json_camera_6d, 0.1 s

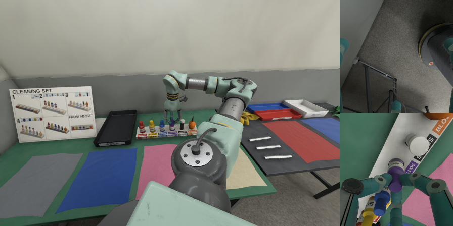R 13 45 660, -1 81 59, 9 58 -81, 13, tips 0 -15 146, 12 7 145, -12 7 145. L -587 353 -14, 0 81 58, 36 -54 76, 142, tips 0 82 147, 71 -41 147, -71 -41 147. Base. Head -69 35. Camera 519, 0 -81 -58
{"right": {"position": [0.013, 0.045, 0.660], "rotation": [0.996, -0.048, 0.078, 0.091, 0.584, -0.807], "gripper": 0.013, "thumb": [0.000, -0.015, 0.146], "index": [0.012, 0.007, 0.145], "middle": [-0.012, 0.007, 0.145]}, "left": {"position": [-0.587, 0.353, -0.014], "rotation": [-0.933, -0.210, 0.292, 0.360, -0.542, 0.759], "gripper": 0.142, "thumb": [0.000, 0.082, 0.147], "index": [0.071, -0.041, 0.147], "middle": [-0.071, -0.041, 0.147]}, "base": [0.000, 0.000, 0.000], "head": [-1.202, 0.620]}

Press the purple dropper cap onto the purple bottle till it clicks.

{"right": {"position": [0.013, 0.052, 0.665], "rotation": [0.996, -0.052, 0.077, 0.093, 0.576, -0.812], "gripper": 0.016, "thumb": [0.000, 0.010, 0.130], "index": [-0.017, -0.010, 0.122], "middle": [0.017, -0.010, 0.122]}, "left": {"position": [-0.587, 0.353, -0.013], "rotation": [-0.933, -0.210, 0.292, 0.360, -0.541, 0.760], "gripper": 0.142, "thumb": [0.000, 0.082, 0.147], "index": [0.071, -0.041, 0.147], "middle": [-0.071, -0.041, 0.147]}, "base": [0.000, 0.000, 0.000], "head": [-1.201, 0.620]}
